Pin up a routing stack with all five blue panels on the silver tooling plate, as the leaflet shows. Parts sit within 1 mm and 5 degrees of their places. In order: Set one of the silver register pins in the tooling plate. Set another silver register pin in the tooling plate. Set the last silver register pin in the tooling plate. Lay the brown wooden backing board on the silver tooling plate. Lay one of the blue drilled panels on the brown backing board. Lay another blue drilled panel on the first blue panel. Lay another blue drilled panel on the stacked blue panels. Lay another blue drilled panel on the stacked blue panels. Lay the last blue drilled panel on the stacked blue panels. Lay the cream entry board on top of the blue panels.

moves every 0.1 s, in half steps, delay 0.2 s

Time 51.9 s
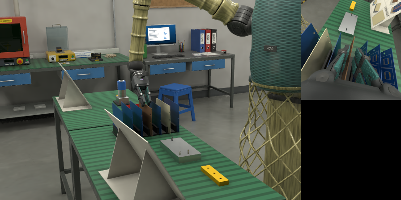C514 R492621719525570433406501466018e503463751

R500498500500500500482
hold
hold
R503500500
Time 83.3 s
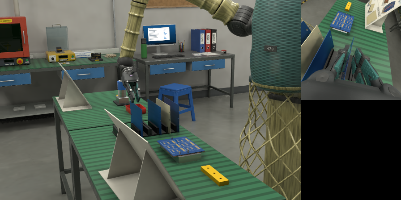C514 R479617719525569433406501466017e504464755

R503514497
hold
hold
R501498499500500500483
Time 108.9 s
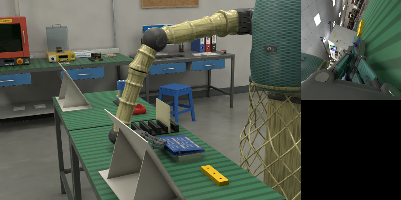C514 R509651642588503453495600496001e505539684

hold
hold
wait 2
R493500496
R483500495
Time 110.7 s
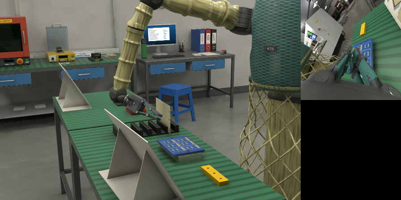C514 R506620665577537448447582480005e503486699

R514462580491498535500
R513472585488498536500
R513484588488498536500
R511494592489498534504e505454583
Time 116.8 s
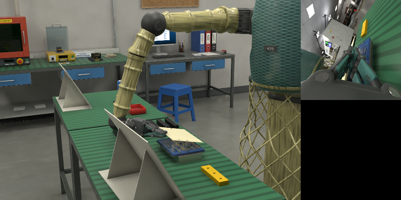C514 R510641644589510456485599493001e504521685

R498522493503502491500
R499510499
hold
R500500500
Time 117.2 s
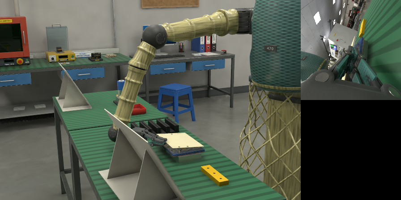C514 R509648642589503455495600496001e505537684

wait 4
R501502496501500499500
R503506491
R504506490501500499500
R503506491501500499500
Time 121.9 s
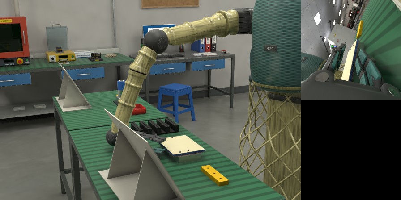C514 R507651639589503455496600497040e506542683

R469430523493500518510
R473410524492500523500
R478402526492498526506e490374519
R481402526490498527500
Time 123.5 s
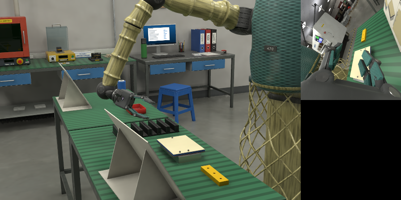C514 R495612651584528453461591485059e504491693

hold
hold
hold
hold
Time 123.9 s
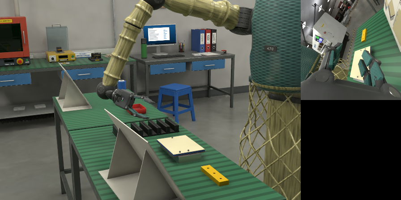C514 R495612651584528453461591485059e504492693

hold
hold
hold
hold
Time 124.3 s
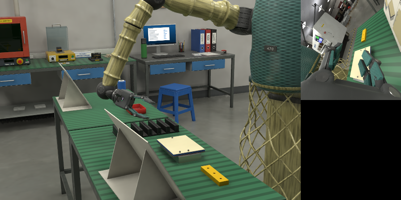C514 R495612651584528453461591485059e504492693

done
